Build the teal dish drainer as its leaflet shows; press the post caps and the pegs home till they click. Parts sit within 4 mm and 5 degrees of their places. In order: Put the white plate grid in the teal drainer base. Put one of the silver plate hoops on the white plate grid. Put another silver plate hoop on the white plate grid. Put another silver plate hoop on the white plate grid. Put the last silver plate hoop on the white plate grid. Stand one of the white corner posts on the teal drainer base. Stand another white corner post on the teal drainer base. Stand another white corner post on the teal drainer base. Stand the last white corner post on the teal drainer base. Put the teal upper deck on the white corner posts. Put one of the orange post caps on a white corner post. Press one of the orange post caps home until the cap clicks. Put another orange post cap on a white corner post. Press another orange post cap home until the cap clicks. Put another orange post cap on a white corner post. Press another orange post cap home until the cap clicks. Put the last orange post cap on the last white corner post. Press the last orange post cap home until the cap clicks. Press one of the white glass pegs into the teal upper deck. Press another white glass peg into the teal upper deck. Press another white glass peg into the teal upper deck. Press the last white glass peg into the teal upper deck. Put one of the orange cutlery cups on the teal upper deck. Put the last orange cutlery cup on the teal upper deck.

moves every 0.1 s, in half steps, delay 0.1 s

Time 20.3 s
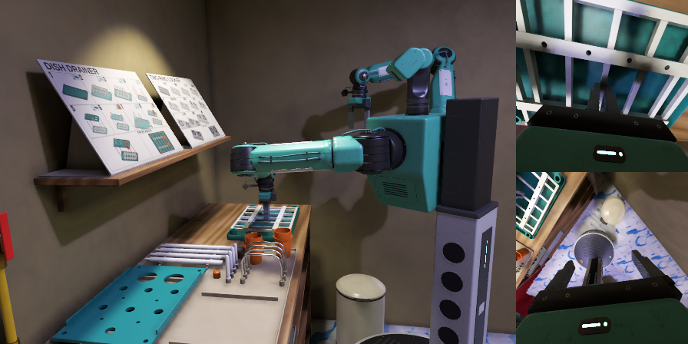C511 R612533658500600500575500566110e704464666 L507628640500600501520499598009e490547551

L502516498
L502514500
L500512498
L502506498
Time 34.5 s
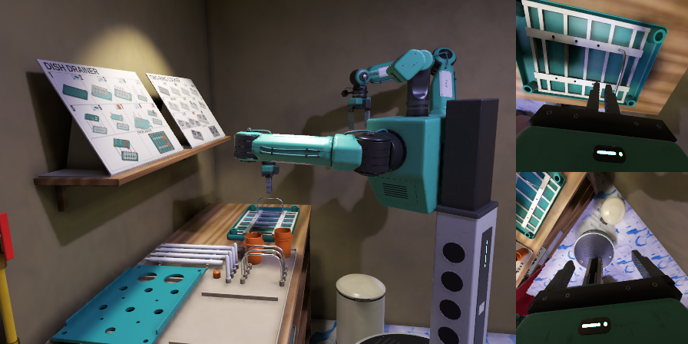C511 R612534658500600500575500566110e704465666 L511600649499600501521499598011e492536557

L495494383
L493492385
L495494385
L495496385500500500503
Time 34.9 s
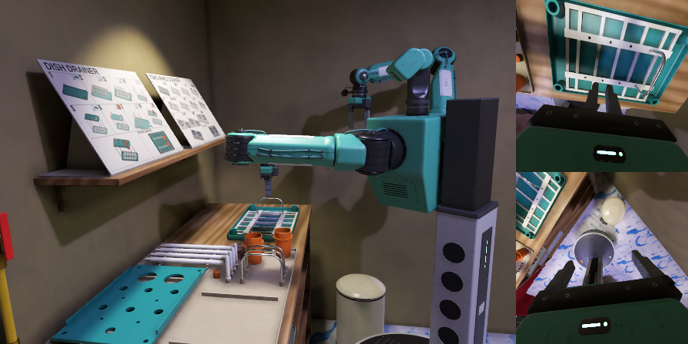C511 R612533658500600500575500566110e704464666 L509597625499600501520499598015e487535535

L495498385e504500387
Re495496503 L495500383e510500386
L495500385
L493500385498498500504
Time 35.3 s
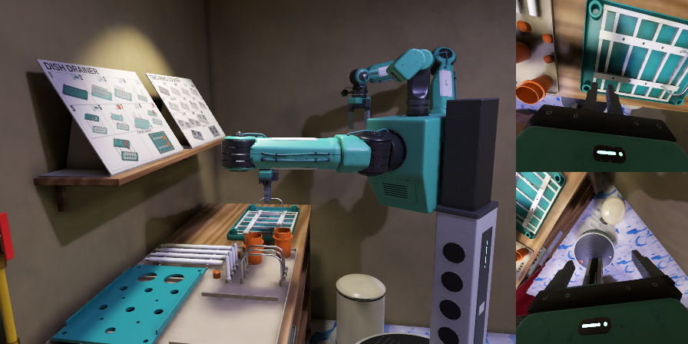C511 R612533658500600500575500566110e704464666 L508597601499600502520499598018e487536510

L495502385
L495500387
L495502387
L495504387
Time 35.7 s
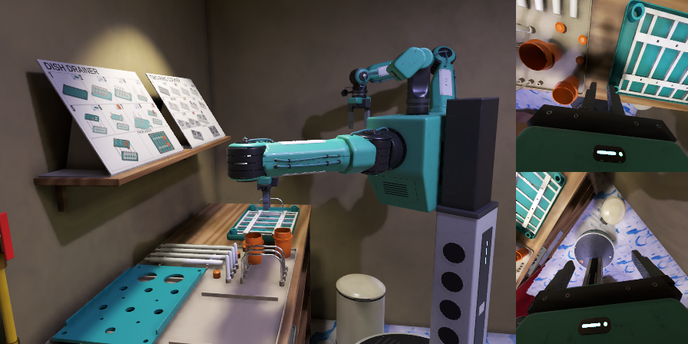C511 R611533657500600500575500566110e704464666 L506598577499600501520499598022e494538485

L495506387
L495506385
L495508387
L495512387e597514405
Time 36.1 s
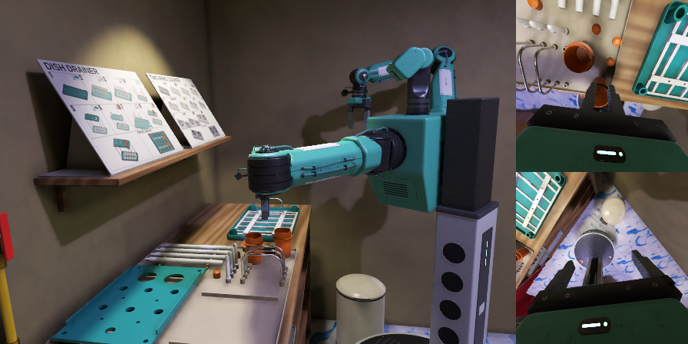C511 R611533657500600500575500566110e704464666 L504600554499600501520499598022e509541460

L496518389e599518417
L495520397e596518430
L498522411
L500520431
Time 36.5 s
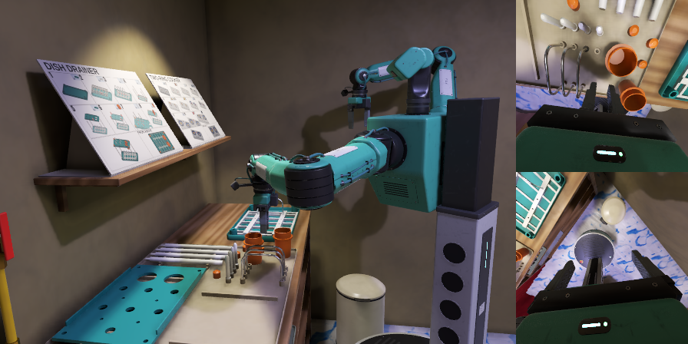C511 R612533657500600500575500566110e704464666 L503603531499600501520499598022e530544441

L499514457498498500500
L500508478
L500504490
hold
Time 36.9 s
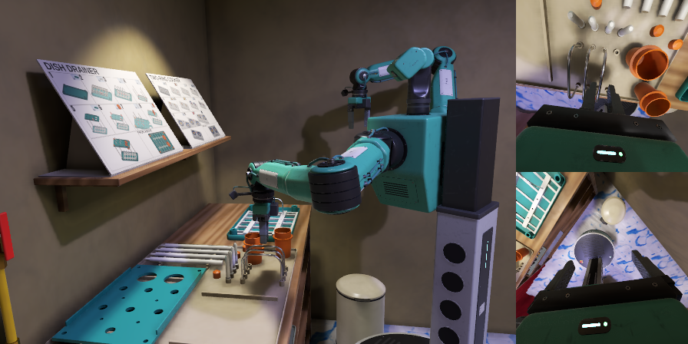C511 R612533657500600500575500566110e704464666 L502607520499600501519499598022e540545435

L504498497
hold
hold
hold
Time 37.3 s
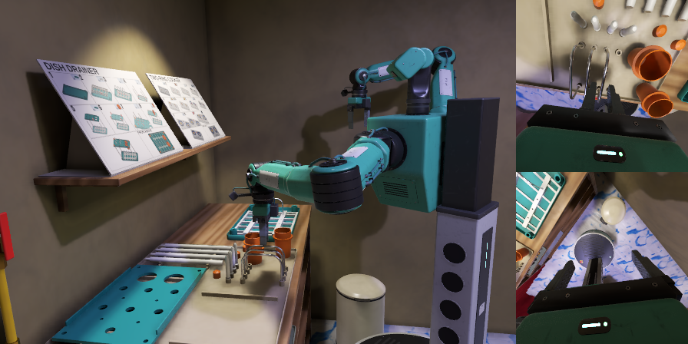C511 R611533657500600500575500566110e704464666 L502607520499600501519499598022e541544435

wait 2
L502498502
hold
L502498502
hold
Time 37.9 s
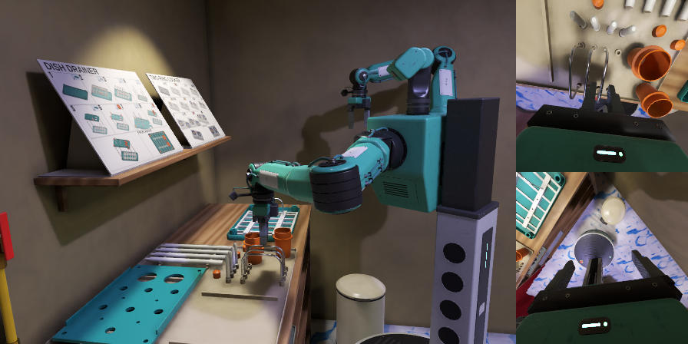C511 R611533657500600500575500566110e704464666 L502607520499600501519499598022e541544435

hold
L502512500
L502526500
L504530499
L504524501
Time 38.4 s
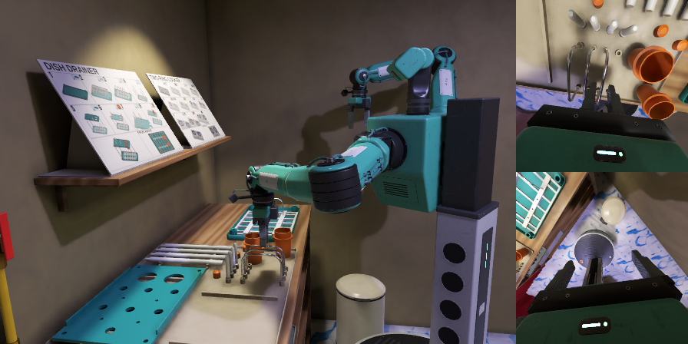C511 R611533657500600500575500566110e704464666 L502610520499600501519500598022e540544435

L504514501
hold
L502498500
L502496500500502500479
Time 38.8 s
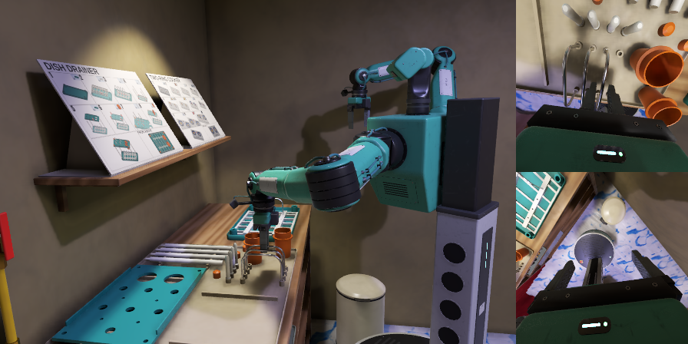C511 R611533657500600500575500566110e704464666 L502614520499600501519499598022e539543436

hold
L502498500500500500500
L502498500
hold
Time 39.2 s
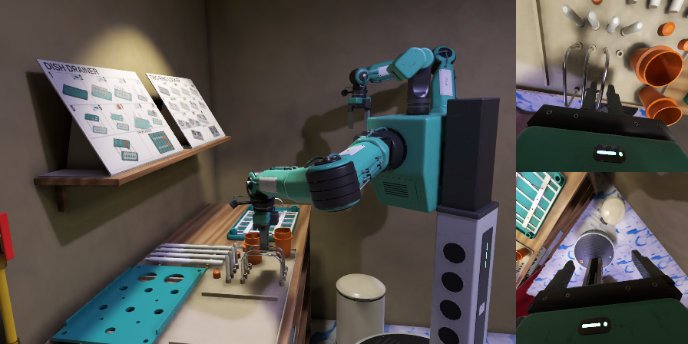C511 R611533657500600500575500566110e704464666 L502614520500600501519499598009e539543436

hold
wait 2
L502478500e504510499
L502460500
L502448502
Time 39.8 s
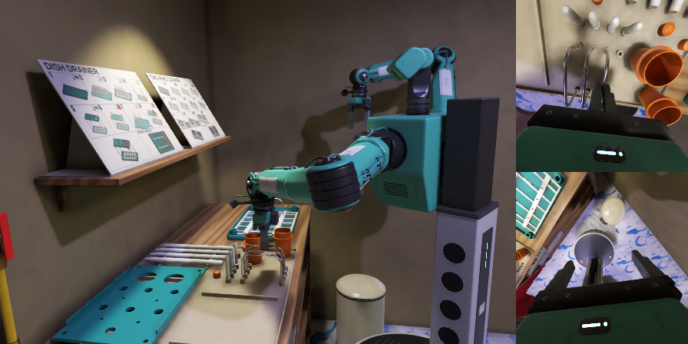C511 R611533657500600500575500566110e704463666 L502613520500600501519500598005e540544435

L502444502
L501436504
L500430512e487506505
L499428537500498500500e456504523
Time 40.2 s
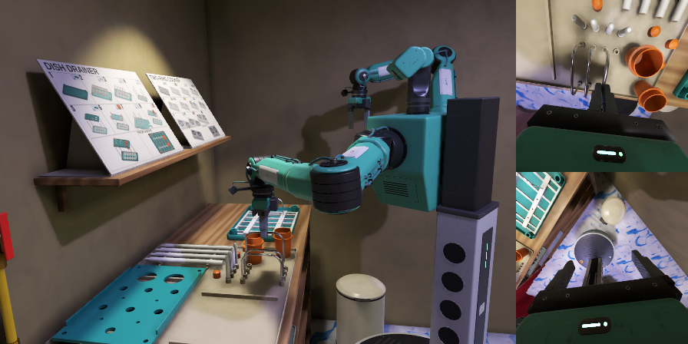C511 R611533657500600500575500566110e704463666 L502601520499600501519499598005e541545435

L497428566e423500544
L497438588500498500500
L498456602
L503476607500498500500
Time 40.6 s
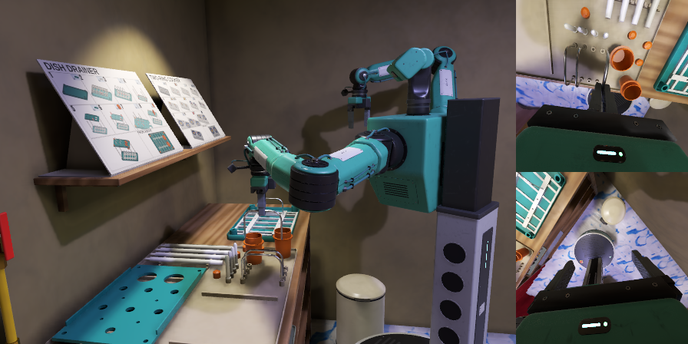C511 R611533657500600500575500566110e704464666 L502587532499600501518500598005e527544443

L506486609
L508494611
L510500610
L510506610502502500500e432480608
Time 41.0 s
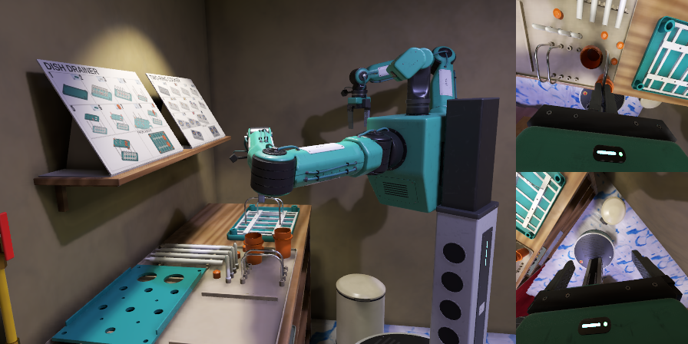C511 R611533657500600500575500566110e704464666 L502583555499600500517500599005e507540463

L508508611
L508508611
L510510608
L510510608500502502500
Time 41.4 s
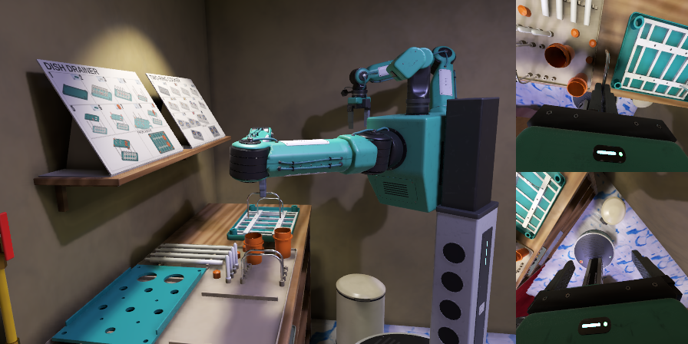C511 R611533658500600500575500566110e704464666 L503585578500600500518500598005e494536486

L510512608
L510514608
L510514608502502500500e485494609
L510516608
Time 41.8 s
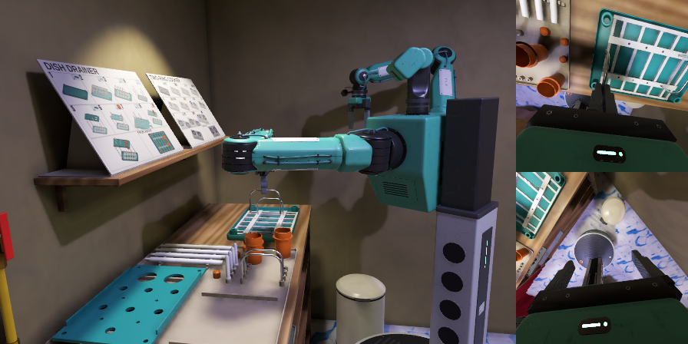C511 R611533658500600500575500566110e704464666 L505588601500600500519500598005e487536510

L509516606
L509520606
L507522605502502502500
L507528603
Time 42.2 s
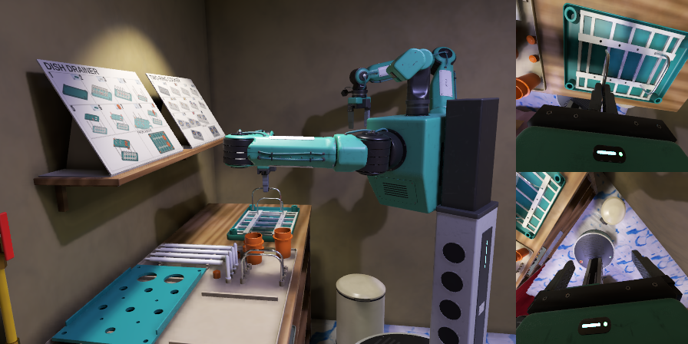C511 R612533658500600500575500566110e704464666 L507592624500600500519500598005e486536533

L507534596
L507544574e518520578
L503550546e515522554
L500542520e508516527
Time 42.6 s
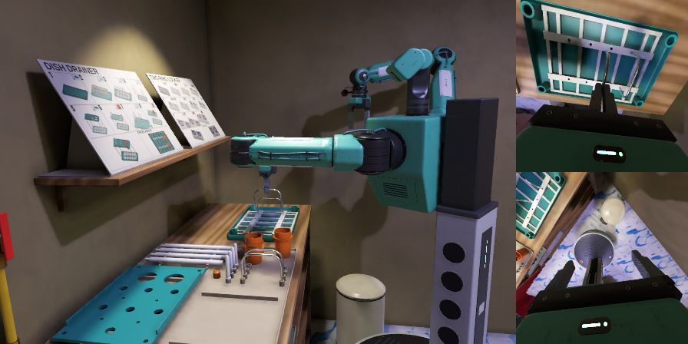C511 R612533658500600500575500566110e704464666 L508600644500600500520500598005e490540553

L501530504500502500500e504516511
L500512498
L500504498
L500502498
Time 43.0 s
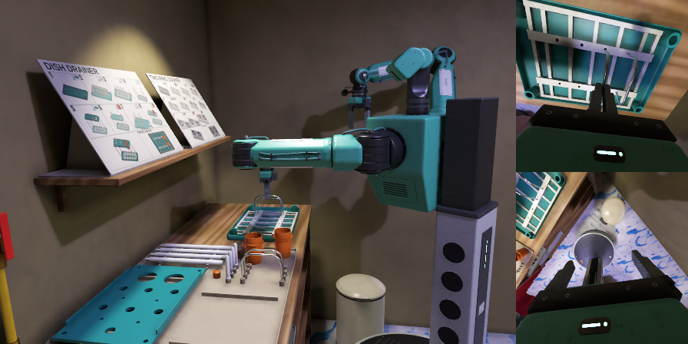C511 R612533658500600500575500566110e704463666 L508606647500600500521500598005e491542556

hold
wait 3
L502498498
L501498496
hold
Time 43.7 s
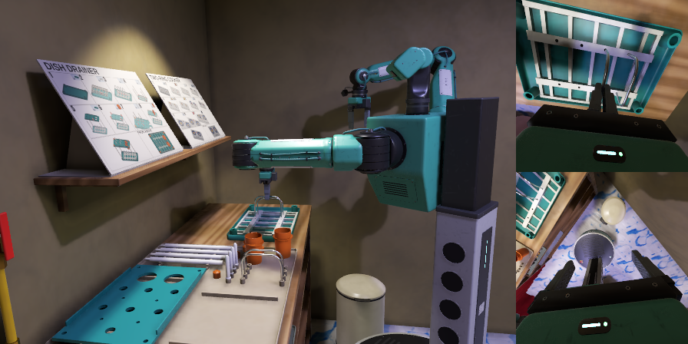C511 R612533658500600500575500566110e704463666 L508607647500600500521500598005e491543556

L501498496
hold
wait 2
L500502498
L500506498
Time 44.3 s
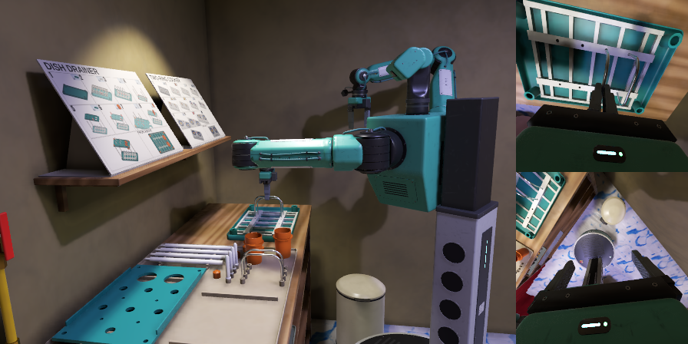C511 R612533658500600500575500566110e704463666 L508607647500600500521500598005e491543555

L500508498
L502508498
L502510500
L502510500
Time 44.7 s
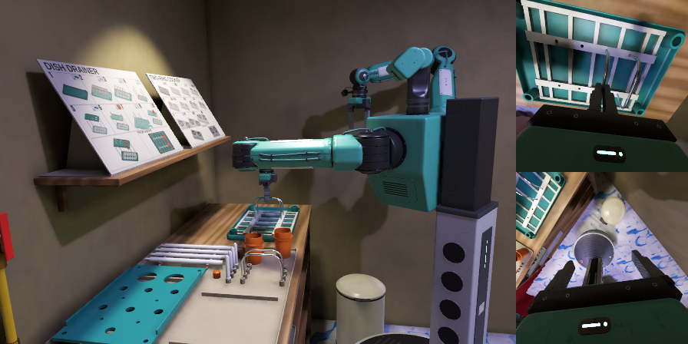C511 R612533658500600500575500566110e704463666 L508609647500600500521500598005e491544555

L502510498
L502510498
L500510498
L500510498
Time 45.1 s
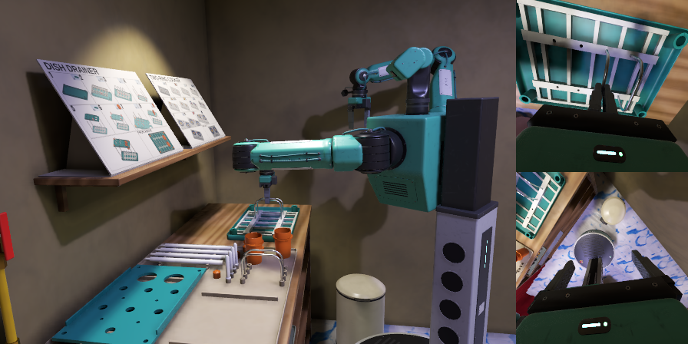C511 R612533658500600500575500566110e704463666 L508611647500600500521500598005e491545555

L502510498
L502506498
hold
hold
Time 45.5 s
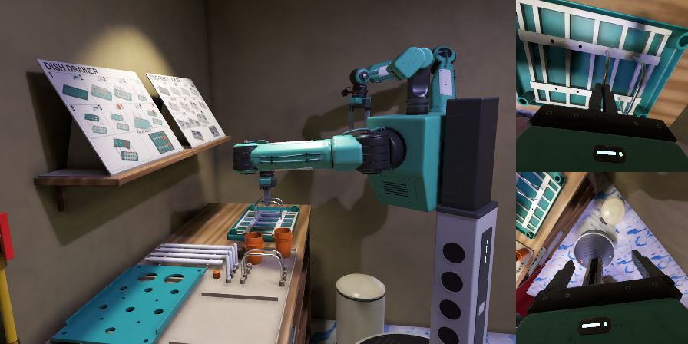C511 R612533658500600500575500566110e704463666 L508613647500600500521500598005e491546556

L502498498
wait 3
L500498498500500500510
L500498500500500500506
hold
hold
